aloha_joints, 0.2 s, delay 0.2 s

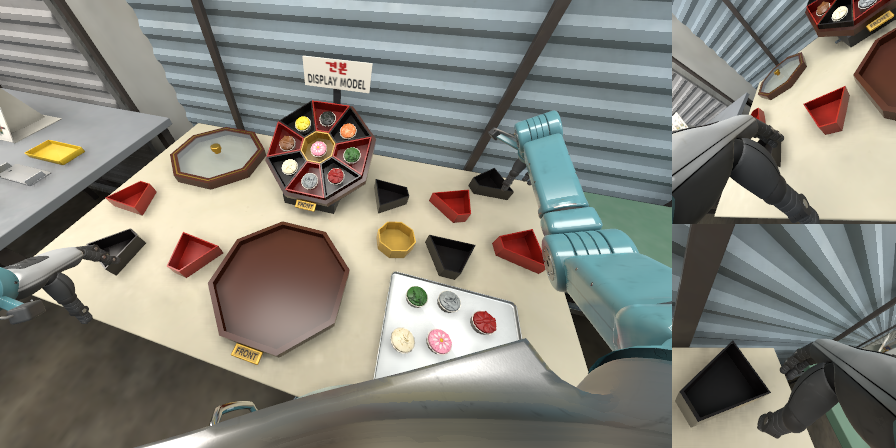R joints 41 39 1 65 -4 -87 61, 505 -636 74, 1 -5 -100, 14 -99 5, 65, tips 15 7 124, 21 86 126, 4 87 125. L joints -4 101 -17 126 47 -36 59, 408 391 101, 0 0 -100, -100 5 0, 96, tips 15 12 123, 21 -106 124, 4 -106 125. Torso joints 336. Base. Head -13 53. Camera 131 -16 535, 59 -13 -79, -22 -98 0
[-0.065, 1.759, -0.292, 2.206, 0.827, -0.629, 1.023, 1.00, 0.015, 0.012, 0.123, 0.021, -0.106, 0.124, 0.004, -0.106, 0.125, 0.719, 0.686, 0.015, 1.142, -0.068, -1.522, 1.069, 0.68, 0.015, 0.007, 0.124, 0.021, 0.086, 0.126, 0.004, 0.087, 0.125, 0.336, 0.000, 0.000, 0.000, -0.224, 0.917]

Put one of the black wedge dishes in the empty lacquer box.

[-0.064, 1.759, -0.292, 2.206, 0.826, -0.630, 1.023, 1.00, 0.015, 0.012, 0.123, 0.021, -0.106, 0.124, 0.004, -0.106, 0.125, 0.577, 0.725, 0.040, 1.293, 0.047, -1.386, 0.904, 0.32, 0.015, 0.024, 0.124, 0.021, 0.068, 0.126, 0.004, 0.068, 0.125, 0.337, 0.000, 0.000, 0.000, -0.224, 0.917]
